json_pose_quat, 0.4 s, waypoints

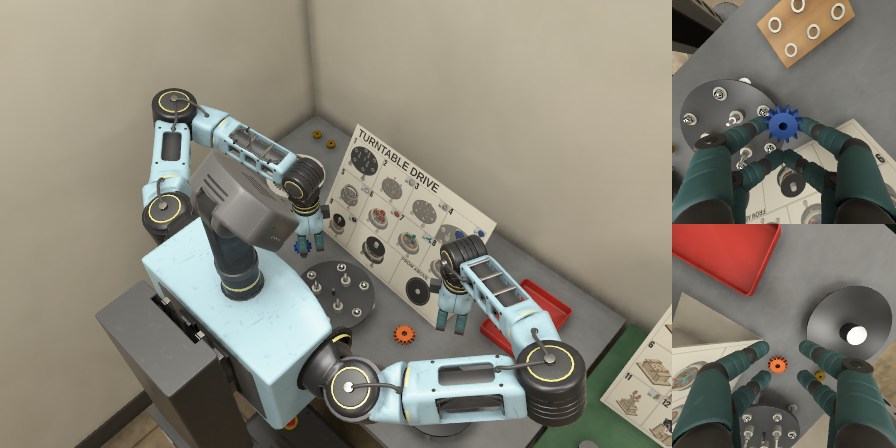R 393 -189 152, 0 0 -100, -87 -50 0, 30, tips 19 -23 131, 19 23 131, -19 23 131, -19 -23 131. L 332 169 138, 0 0 -100, 60 80 -1, 29, tips 18 22 130, 19 -24 131, -19 -6 125, -19 5 125. Base. Camera -205 -506 1310, 42 45 -79, 70 -71 -4
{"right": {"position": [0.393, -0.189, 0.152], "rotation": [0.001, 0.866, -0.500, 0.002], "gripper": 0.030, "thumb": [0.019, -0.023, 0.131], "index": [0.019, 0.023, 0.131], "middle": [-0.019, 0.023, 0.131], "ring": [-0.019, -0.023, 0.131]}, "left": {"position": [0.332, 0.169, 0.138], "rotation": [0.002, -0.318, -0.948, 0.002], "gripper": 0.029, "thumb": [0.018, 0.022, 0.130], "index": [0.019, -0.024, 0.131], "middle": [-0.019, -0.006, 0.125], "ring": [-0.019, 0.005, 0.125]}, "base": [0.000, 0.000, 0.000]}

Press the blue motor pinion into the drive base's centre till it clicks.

{"right": {"position": [0.393, -0.190, 0.151], "rotation": [0.000, 0.866, -0.500, 0.001], "thumb": [0.019, -0.022, 0.131], "index": [0.019, 0.024, 0.131], "middle": [-0.019, 0.022, 0.131], "ring": [-0.019, -0.022, 0.131]}, "left": {"position": [0.320, 0.072, 0.130], "rotation": [0.003, -0.470, -0.883, 0.010], "gripper": 0.015, "thumb": [0.018, 0.000, 0.122], "index": [0.019, 0.011, 0.115], "middle": [-0.019, 0.007, 0.118], "ring": [-0.019, -0.008, 0.118]}}
